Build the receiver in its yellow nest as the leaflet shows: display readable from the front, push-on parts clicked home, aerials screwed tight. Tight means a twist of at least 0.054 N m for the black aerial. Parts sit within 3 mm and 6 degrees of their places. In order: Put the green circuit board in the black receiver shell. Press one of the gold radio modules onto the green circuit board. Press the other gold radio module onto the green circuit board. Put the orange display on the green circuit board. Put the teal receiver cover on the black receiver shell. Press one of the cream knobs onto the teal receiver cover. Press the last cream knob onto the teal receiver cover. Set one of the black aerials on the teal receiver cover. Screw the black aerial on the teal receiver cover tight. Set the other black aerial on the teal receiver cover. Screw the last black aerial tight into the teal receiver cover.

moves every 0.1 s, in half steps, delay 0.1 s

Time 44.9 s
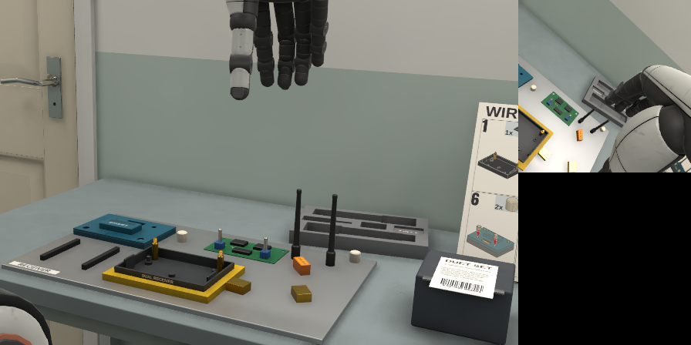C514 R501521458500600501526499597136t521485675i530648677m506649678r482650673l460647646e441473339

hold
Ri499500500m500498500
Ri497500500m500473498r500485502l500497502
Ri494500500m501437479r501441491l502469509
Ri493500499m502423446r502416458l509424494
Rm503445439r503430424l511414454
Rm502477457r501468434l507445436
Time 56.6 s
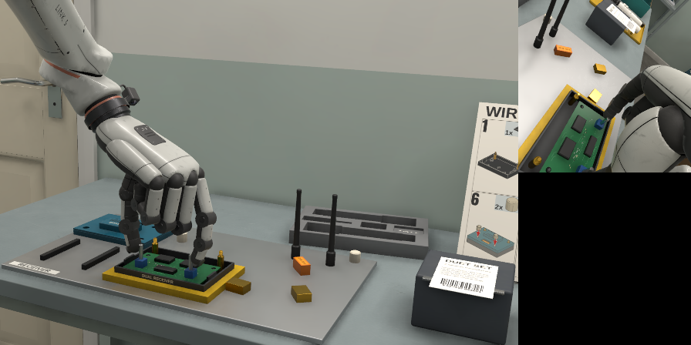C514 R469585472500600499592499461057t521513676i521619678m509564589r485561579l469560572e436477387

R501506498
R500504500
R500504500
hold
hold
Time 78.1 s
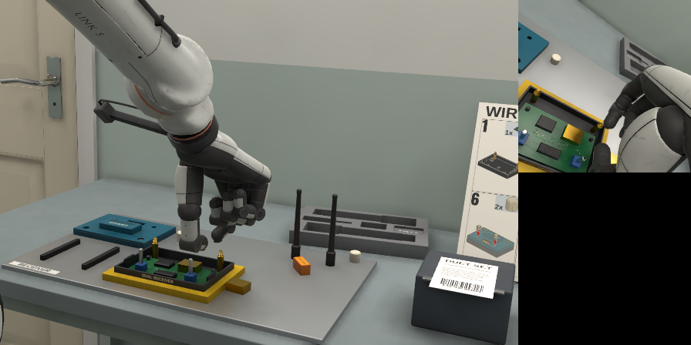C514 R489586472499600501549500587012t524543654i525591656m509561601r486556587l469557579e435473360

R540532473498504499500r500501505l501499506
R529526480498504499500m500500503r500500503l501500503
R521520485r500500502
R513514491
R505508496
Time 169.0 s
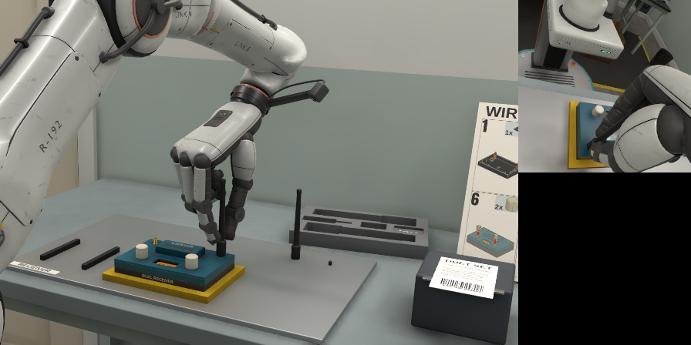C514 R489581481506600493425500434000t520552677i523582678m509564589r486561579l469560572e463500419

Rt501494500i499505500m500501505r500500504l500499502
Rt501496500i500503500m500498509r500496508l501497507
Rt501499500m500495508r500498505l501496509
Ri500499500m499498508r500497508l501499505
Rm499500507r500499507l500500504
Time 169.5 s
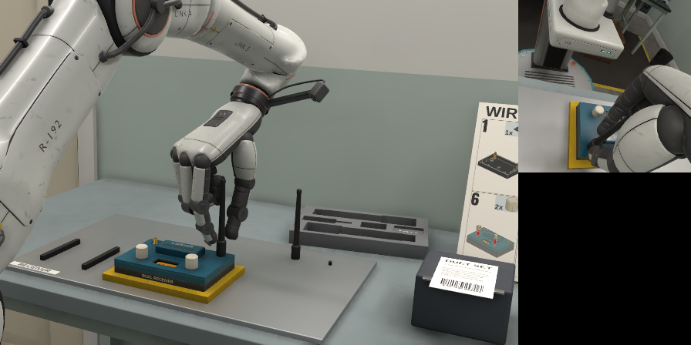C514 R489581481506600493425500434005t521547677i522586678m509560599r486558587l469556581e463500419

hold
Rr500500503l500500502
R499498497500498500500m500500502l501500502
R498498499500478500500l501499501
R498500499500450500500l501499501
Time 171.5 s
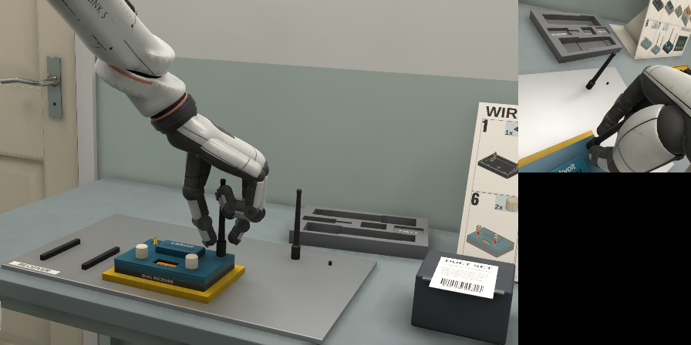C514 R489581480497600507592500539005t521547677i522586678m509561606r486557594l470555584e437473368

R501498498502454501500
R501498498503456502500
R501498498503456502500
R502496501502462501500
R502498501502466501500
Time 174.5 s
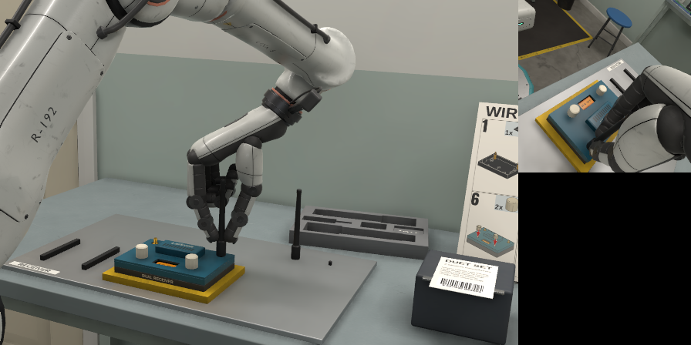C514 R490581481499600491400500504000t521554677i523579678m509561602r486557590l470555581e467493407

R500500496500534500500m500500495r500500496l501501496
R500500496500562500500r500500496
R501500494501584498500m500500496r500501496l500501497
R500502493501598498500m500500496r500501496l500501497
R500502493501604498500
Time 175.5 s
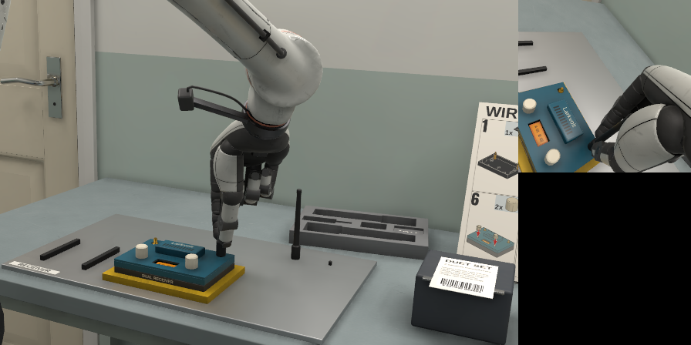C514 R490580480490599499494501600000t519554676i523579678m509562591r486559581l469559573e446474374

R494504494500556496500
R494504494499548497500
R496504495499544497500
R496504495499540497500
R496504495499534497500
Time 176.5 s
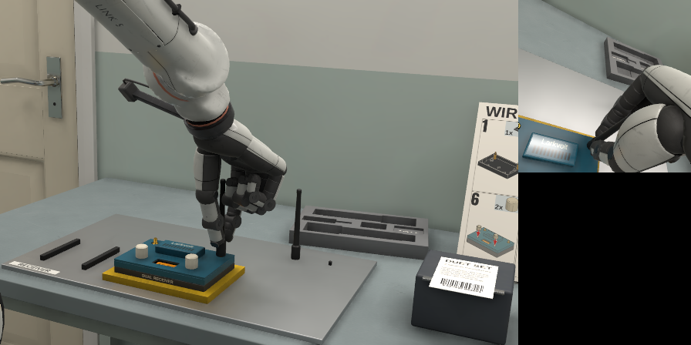C514 R490580480493600506565500576000t521554676i523580678m509564589r485561579l469560572e436473363

R497504498498536499500
R498504496498542499500
R499502497498544499500
R498502499498546499500
R498502499499546497500
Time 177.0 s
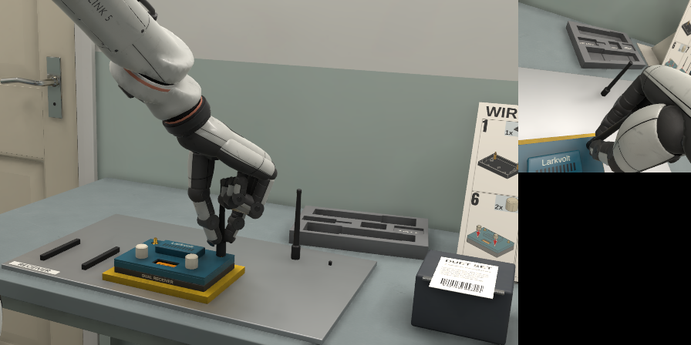C514 R490581480495600508588501547000t522554676i523579678m509564589r485561579l469560572e437473365

R498502499499560497500
R497500501500580500500
R497500501498594499500
R497500501498600499500
R498500503498602499500
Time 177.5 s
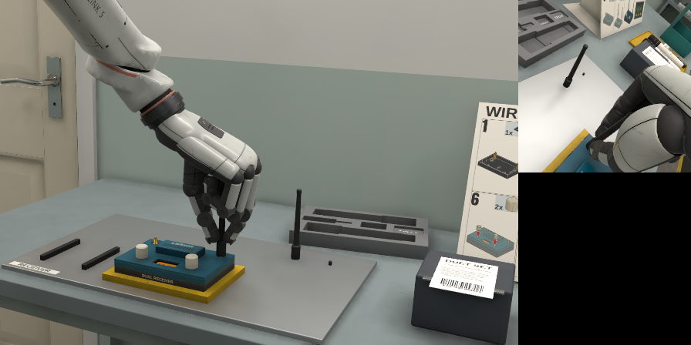C514 R489581480502600510596500474000t522554676i523579678m509564589r485561579l469560572e439476383

R498500503498606499500
R498498503497610501500
R500498504499612502500
R501500503499612502500
R501500503500610500500
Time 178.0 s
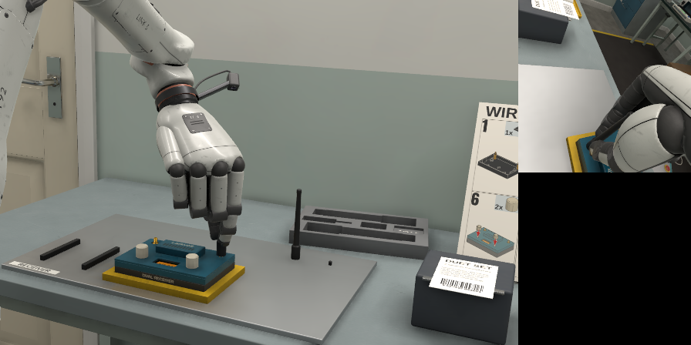C514 R489581480509600502527500404000t522554676i523579678m509564589r485561579l469560572e447490412

R502500504500610500500
R503500502502612501500
R503500502502604501500
R504498500501588503500
R504498498501566503500t502512497i501490497
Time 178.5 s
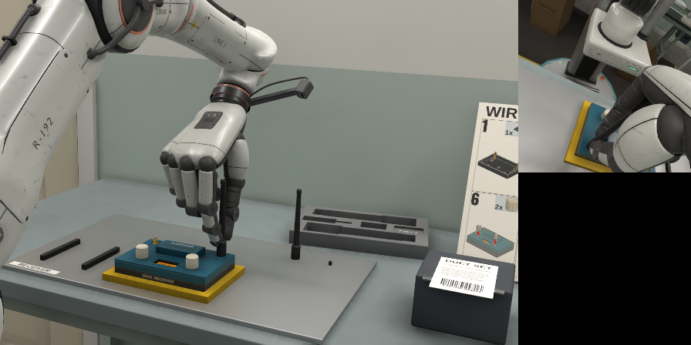C514 R489581481508599493436500423000t522554676i523579678m509564589r485561579l469560572e461501420

R502498497502534501500t500503499i500498499
Rt500499500i500501500
Rt501499500i500501500
Rt501499500i500502500
Rt501498500i499503500
Rt501497500i499504500
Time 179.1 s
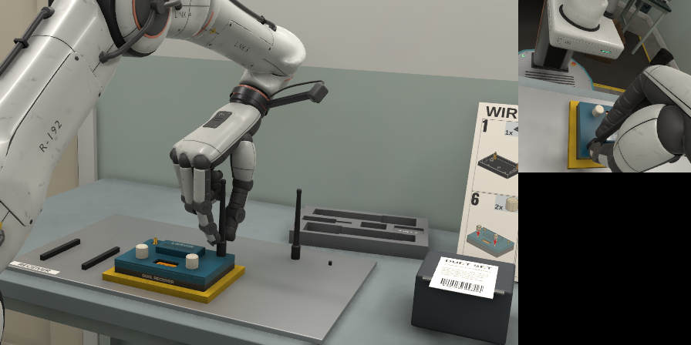C514 R489581481506600493425500434000t521551677i523581678m509564589r485561579l469560572e463500419

hold
Rt500498500i500502500m500499506r501498505l500498504
hold
Ri500501500m499498511r501496506l501497508
Rm499500506r500498507l500499505
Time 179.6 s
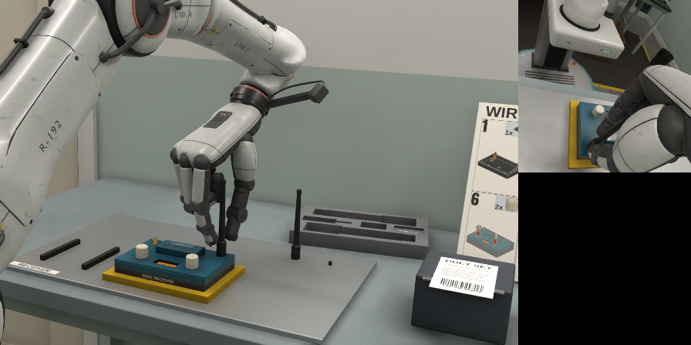C514 R489581481506600493425500434005t522548677i522585678m509563594r486559584l468558576e463500419

Rm500501506l501500505
Rm500500503r499501505l501500502
R499498497502492501500m500500503r500500503l501500502
R499498497502468501500m499500503r500500503l501500502
R497498498500442500500m499500503l500500502
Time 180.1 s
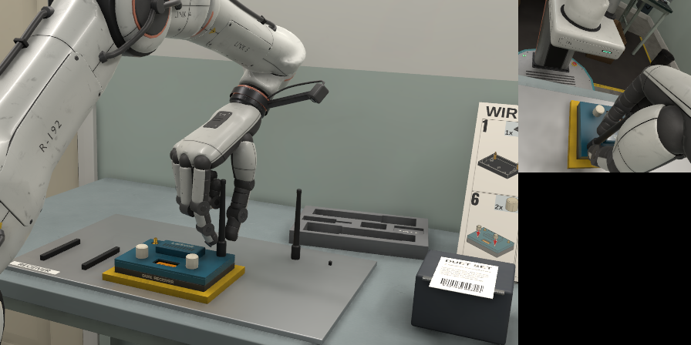C514 R489581481506600494429500430005t522548677i522586678m509562602r486557592l469557582e462500419

R495498497498416499500l500499502
R496498495499402497500t499499500r500500501
R499496494498396499500m500500501l501499501
R500496493498394499500i501500500
R501498494498394499500
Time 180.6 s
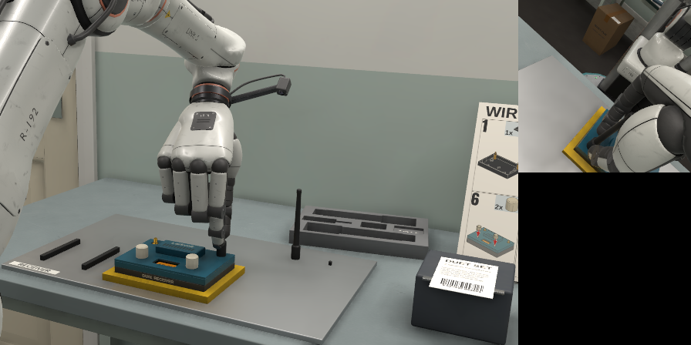C514 R489581480508600501506500400005t521547677i523586678m508562605r486557594l470555585e449491414

R501498494498394499500
R501496494500396500500
R500496496501396498500
R502496497501398498500i499500500
R502498497501398498500
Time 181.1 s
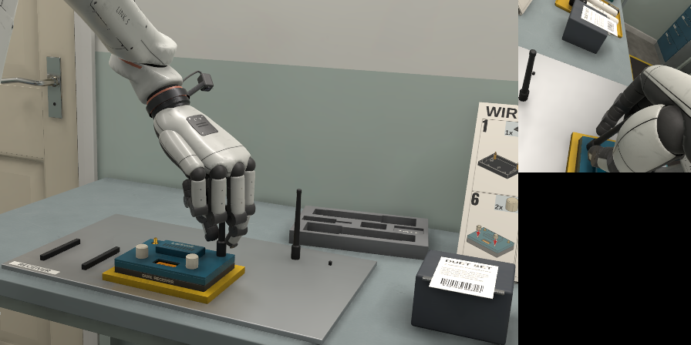C514 R489581480504600507587500450006t521547677i524586678m508562606r486557594l470555585e440478390

R503498495500400500500
R503498495502404501500
R502498497503418499500
R501498498503432499500
R500498500502436501500
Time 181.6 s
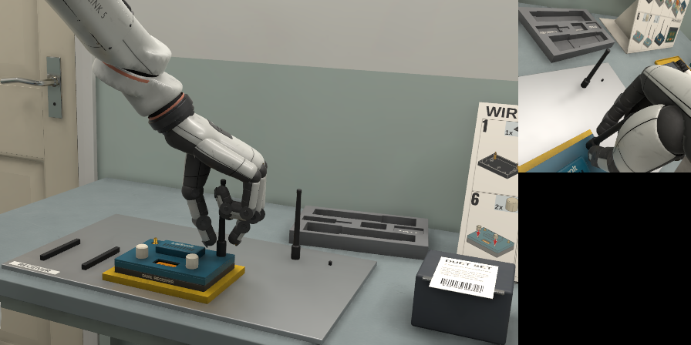C514 R489581480497600507594500534006t521547677i523586678m508562606r486557594l470555585e437473368

R501500498503442502500
R501500498503452502500
R500502500502460501500
R500502500502464501500
R500504500502468501500
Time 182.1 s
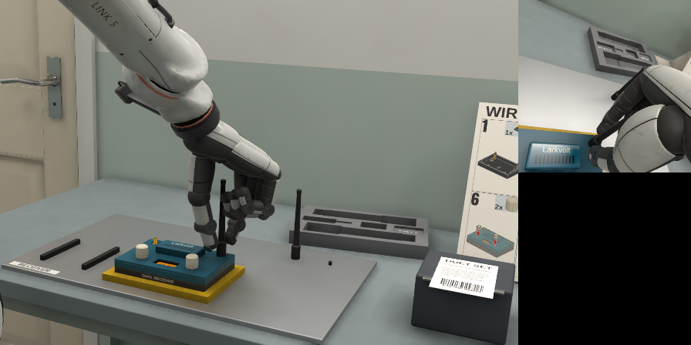C514 R489582480494600505568501573006t521547677i523586678m508562606r486557594l470555585e437473364

R500504500502470501500
R500504500502470501500
R500502500502468501500
R498502499502468501500i499499500
R498504499501470503500
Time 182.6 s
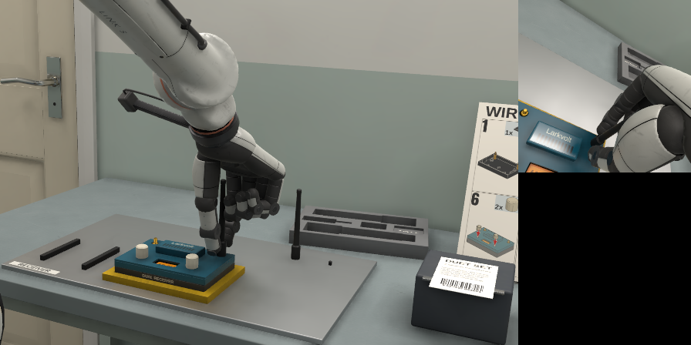C514 R490583480493600503543500590006t521547677i523586678m508562606r486557594l470555585e438473366

R500504500502476501500
R500500500502488501500i500498500
Rt500505500i501499500m499500500
hold
Rt500505500
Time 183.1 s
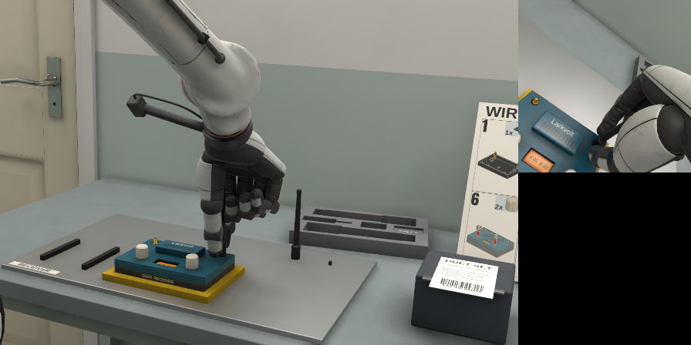C514 R490584480493600503531500595003t521549677i523586679m508562606r486557594l470555585e440473367

Rt500505500
Rt500501499i500498499
Rt501506498i501492498m500500498r500500498l500500499
R500500500t501511496i502487496m501499495r500500496l501500496
Rt501515495i502484495r500500496
Rm501500495r500500496l501501496
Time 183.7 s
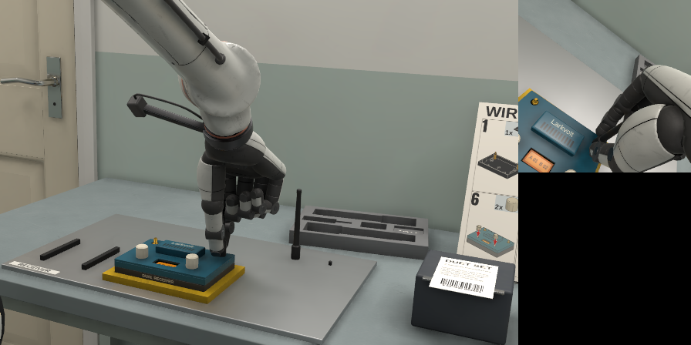C514 R490584480492600503531500595000t521553676i524583678m508562602r486557591l470555581e440473368

Rt501515495i501485495m501500495r500500496l501501496
Rt502515495r500500496
Rt502516495m500500496r500501496l500501497
Ri502484495m500500496r500501496l500501497
Rm500500496r499501496l500501497
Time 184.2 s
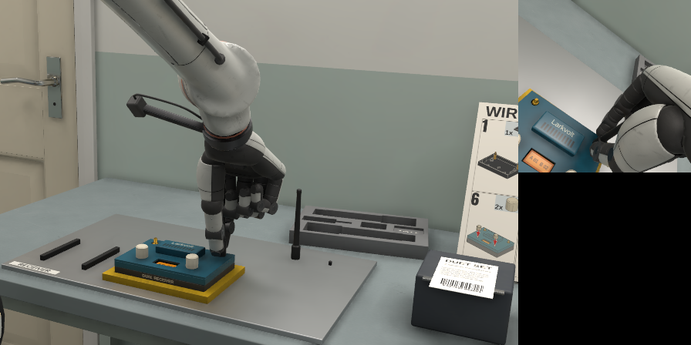C514 R489584480492600503531500595000t521553676i522583678m509562595r487557585l470557576e440473368

Ri503484494m500500496r499501496l500501497
Rm500500496
R503498499m500501497r500502498l500501498
hold
Rm500502498r500502499l500501499
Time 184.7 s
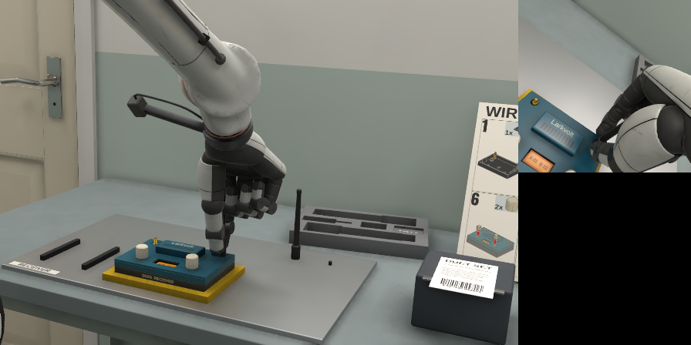C514 R490584480492600503531500595000t521553676i523583678m509564589r486560580l469559572e440473368

R500498500
Rr499502499
R503496499
R503496499500502500500
R503496499500512500500
R503496499500524500500
R504496498499530497500
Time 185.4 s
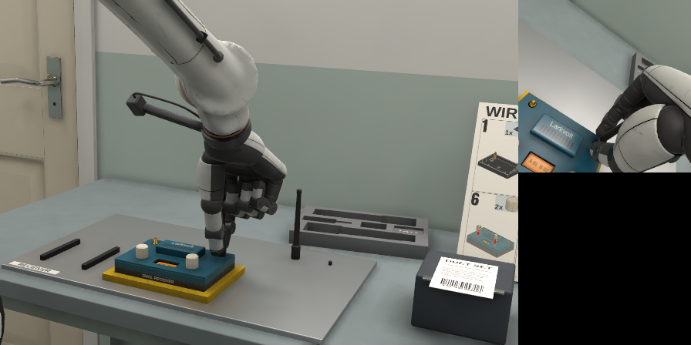C514 R490584480492600503540500592000t522553676i523583678m509565589r485561579l469560572e439473367

R502496497499532497500
R502496497501532498500
R503496499501530498500
R503496499498530499500
R501496498498532499500
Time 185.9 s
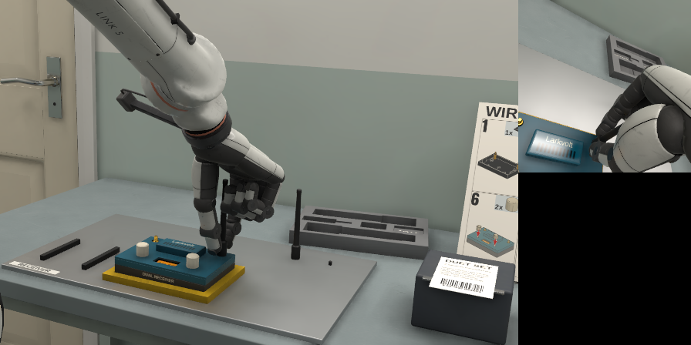C514 R490583480493600505564501577000t522552676i523582678m509565589r485561579l469560572e437473365

R502496497499536497500
R504496498499540497500
R504496498499550497500
R503496499499560497500
R503496499499566497500
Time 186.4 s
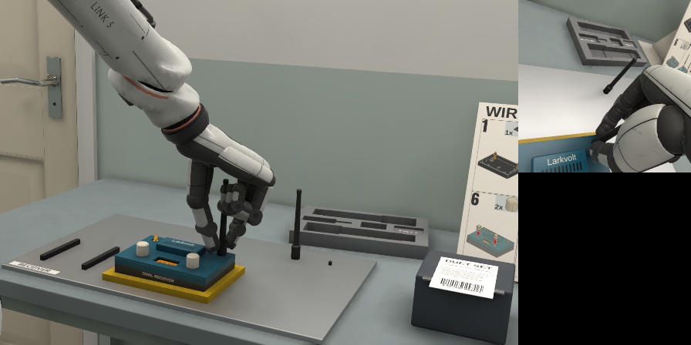C514 R489583480496600508590500543000t522552677i523582677m509565589r485561579l469560572e438473368

R503496499499574497500
R503496499498584499500t500518494i501486496
R500496500498592499500
R500498500498600499500t505519494i502488496
R498500499497604501500
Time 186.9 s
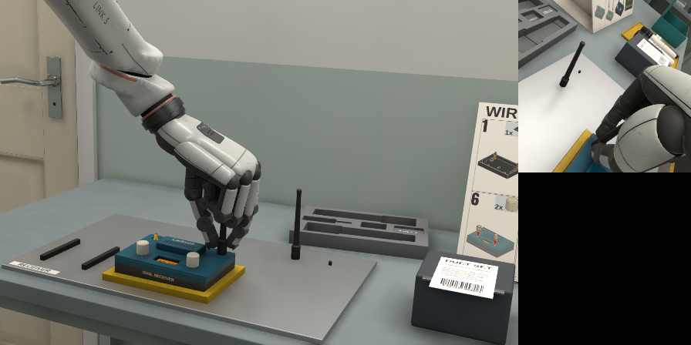C514 R490583481503600509593500463000t519551677i523581678m509565589r485561579l469560572e440477389

R500500500497606501500
R499500502497604501500
R499500502498590503500
R499500502498572503500
R500500500499548502500t507518494i501486495
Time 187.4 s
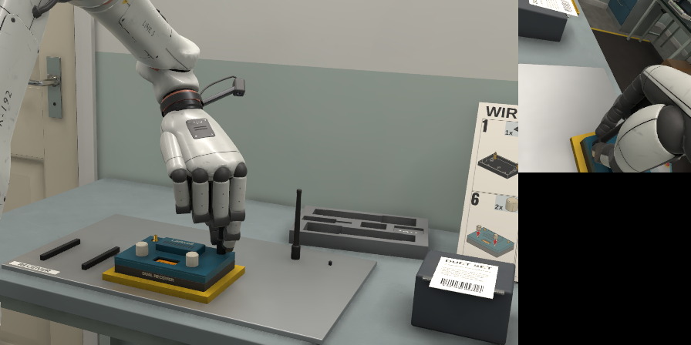C514 R490583481509600503532500405000t517553676i524582678m509565589r485561579l469560572e447490412

R498500499501534503500
R498500499501530503500
R498500499501534503500
R498500499501536503500t510518494
R498498499501536503500
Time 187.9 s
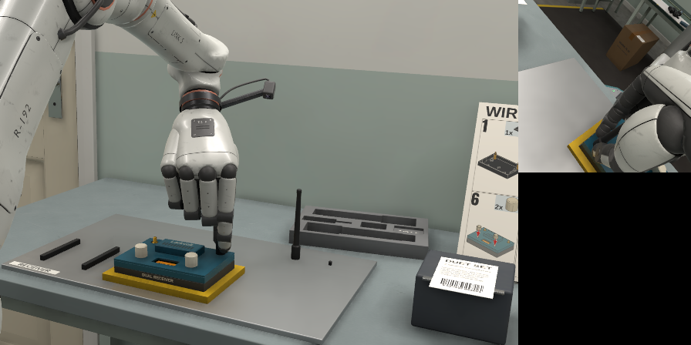C514 R490583481509600500500500400000t517553676i523582678m509565589r485561579l469560572e452495417

R500498500501536503500
R500498500501536503500
R498498499501526503500
R498498499501518503500
R498498499501514503500
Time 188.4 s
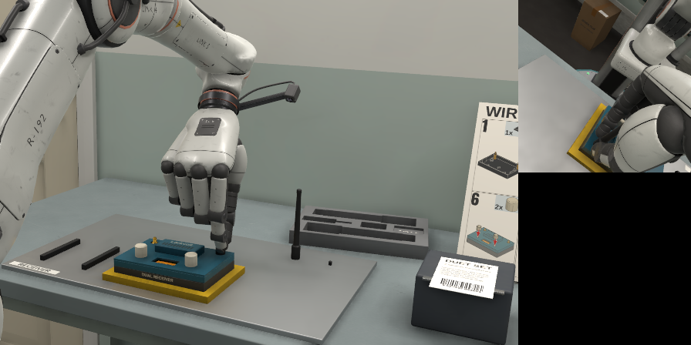C514 R490583481509600497473500404000t521554676i523582678m509565589r485561579l469560572e456499420

R499498497500498500500
hold
hold
R498498499
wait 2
R497498498502508504500
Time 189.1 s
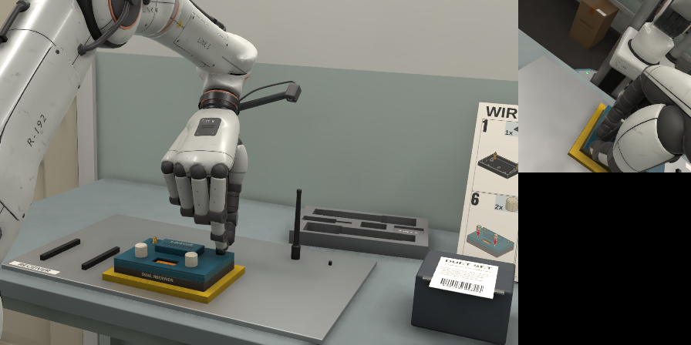C514 R490583481510599497474500403000t522554676i523582678m509565589r485561579l469560572e456498420

R494498499503520507500
R494498499501530506500
R496498500502536504500t503516494
R494496501502534504500
R494496501502528504500
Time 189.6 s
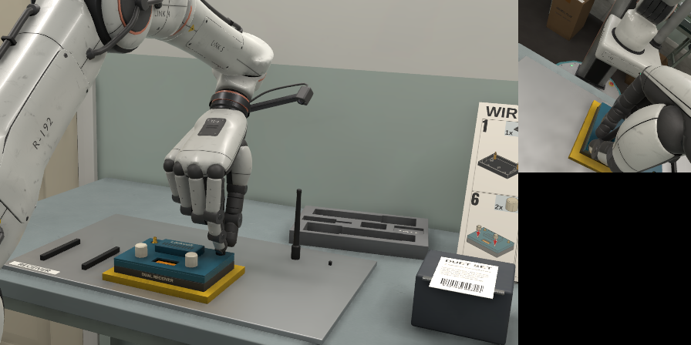C514 R490584480508600496453500412000t524555676i523581678m509565589r485561579l469560572e460500420

R494496501502518504500t500515495
R493496500502508504500
hold
R498498499500500500500
hold
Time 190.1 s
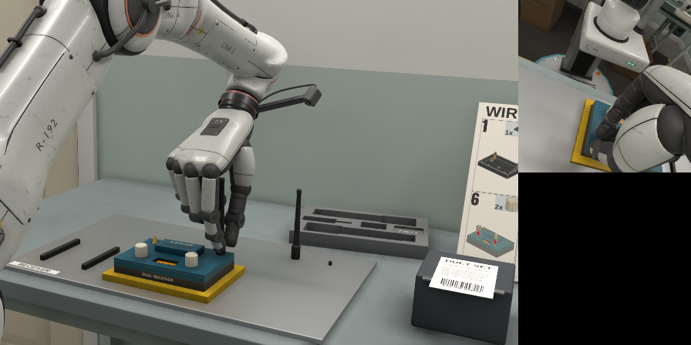C514 R491584480508600495444501417000t523555676i523581677m509565589r485561579l469560572e460500420

hold
hold
hold
R499498497500500500500
hold
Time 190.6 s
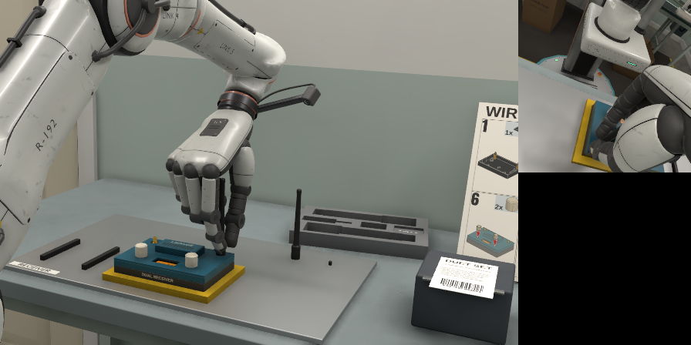C514 R491584480510599494444501417000t522555676i523581677m509565589r485561579l469560572e460500420

R498498499
hold
R499498497500500500500
hold
hold
hold
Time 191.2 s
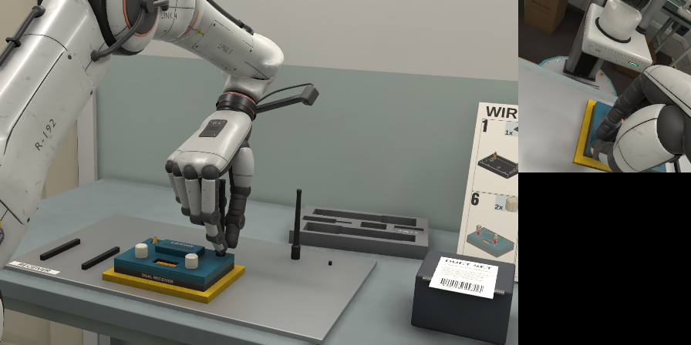C514 R491584480511599494444501417000t522555676i523581677m509565589r485561579l469560572e460500420

Rt502512496i502490496
R498496499502500504500t501505499i501496499
R497494501503500507500t500499500i500501500r501500500l499500500
Rt500499500i499501500
Rt499498500i499502500
Rt499498500i499502500
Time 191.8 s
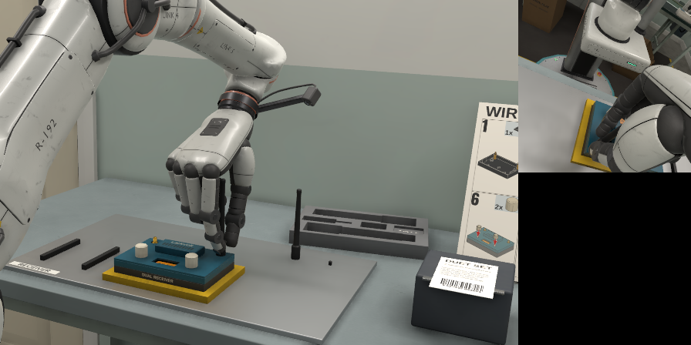C514 R491584480509600495444501417001t522552676i523584678m509565589r486561579l467559572e460500420

Rt499494500i499504500m500499501r499499501l501499501
Rt500488500i499510500m500497506r499500505l501500502
Rt500490500i499510500m500495510r499498505l501498504
Ri499505500m499500512r500496506l502497508
Rm499500511r500498508l501498505
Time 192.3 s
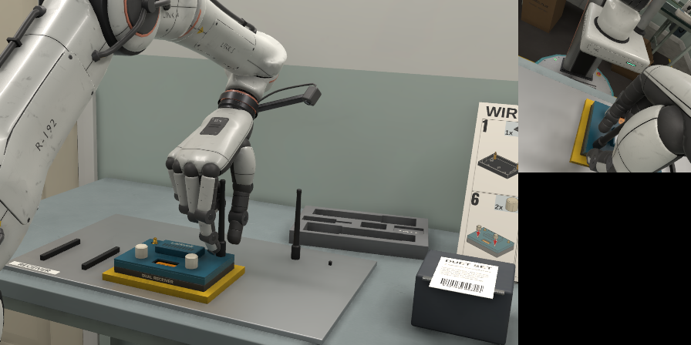C514 R490583480508600495444501417015t522541676i522595678m509560598r486558585l469557577e460500420

Rm499501510r500500505
Rm500502511r500501505l500500502
Rm500503509r500500503
Rl501500502
R498498499m499502503r500499502l501500502
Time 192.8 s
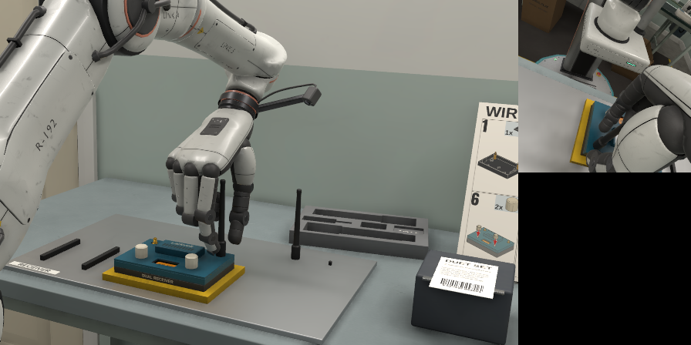C514 R491583480508600495444501417017t522540676i521593678m509563613r486558593l469556582e460500420

R494490501502494504500m500500499l501500502
R492480502503482507500t500496500i500503500m500499494
R491464499503454507500i500504500m500498493l500499502
R492450497501424506500m500498495
R495438497501404506500i500502500m500499497
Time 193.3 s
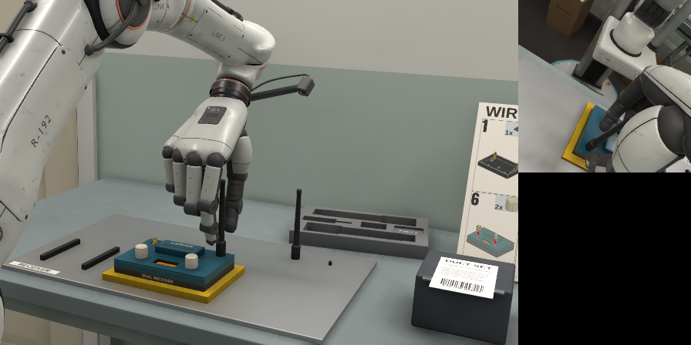C514 R489576481504600500475500403021t521537676i522596678m509562607r486557594l469555585e456497418

R497430493499392506500
R501424491497386505500l501500500
R503422492495386504500
R504424493496384502500
R508434495498388499500
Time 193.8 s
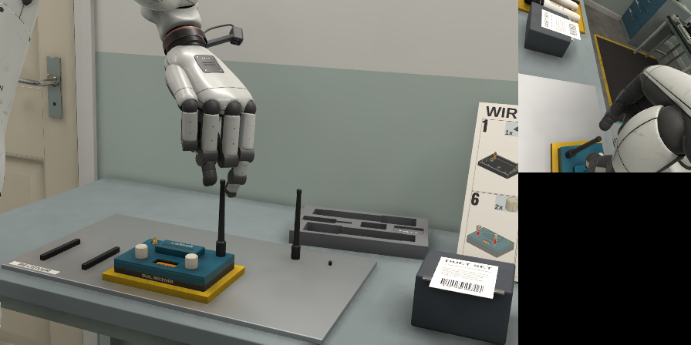C514 R489557480498600499572501431022t521536676i522597678m509562606r486557594l470555585e443481398

R530458512499412497500
R560488533501442498500
R582510549500452500500
R589512551501450498500
R587520550504446498500
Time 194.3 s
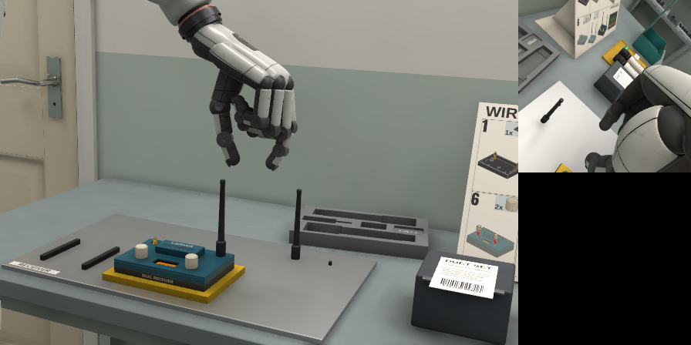C514 R505553489499600496599500488022t521536676i522597678m509562606r486557594l470555585e444478391

R582534546506444499500
R565556536506444499500
R548576525506446499500
R525582513506452499500
R510576504506458499500
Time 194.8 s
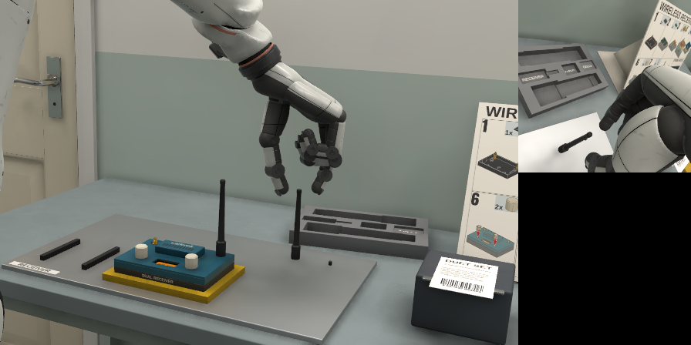C514 R520570498500600496593501538022t521536676i522597678m509562606r486557594l470555585e450479392

R501566498506464499500
R500558496506470499500
R499544497503478499500
R499532497502488501500
R499522497502494501500
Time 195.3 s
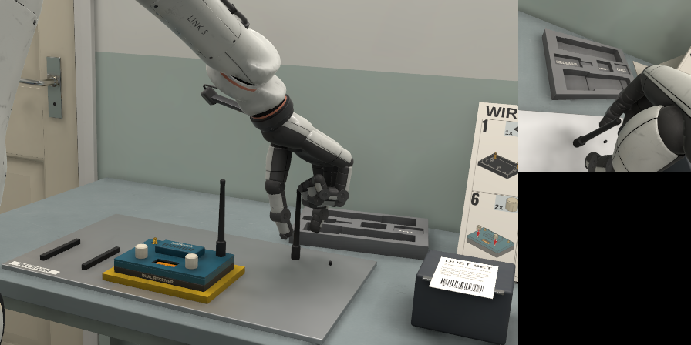C514 R521584498501600498580500560022t521536676i522597678m509562606r486557594l470555585e452480391

R499514497
R500504500503500499500
hold
R499498497
hold
hold
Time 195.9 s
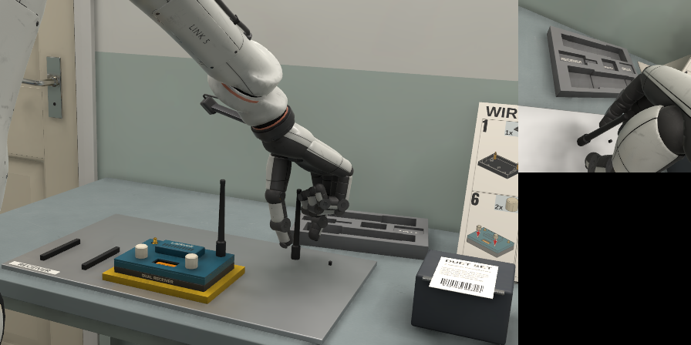C514 R521586499501600499580500560022t521536676i522597678m509562606r486557594l470555585e452480391

hold
hold
R497498498
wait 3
R500500500
R499504502
R498506503
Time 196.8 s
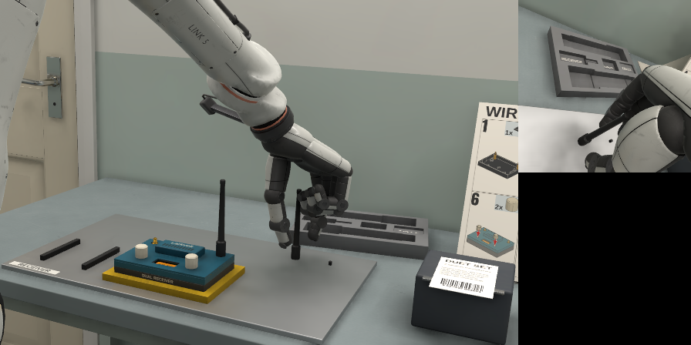C514 R520587499501600499580500560022t521536676i522597678m509562606r486557594l470555585e452480392

R497506505
R499506506502500501500
R498508503
R499508502
R496508502
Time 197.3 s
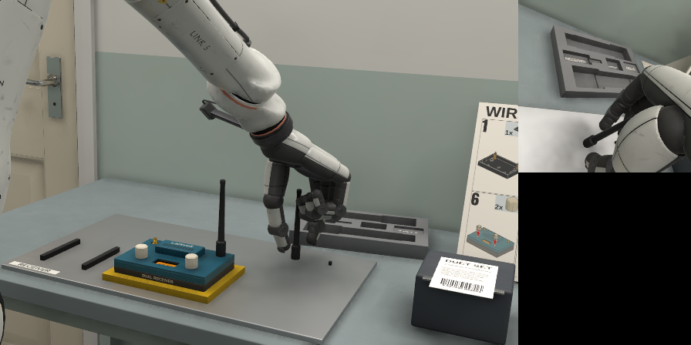C514 R520589500501600499580500560022t521536676i522597678m509562606r486557594l470555585e453481393

R496508502
R496506502
R497502501
hold
R498498499
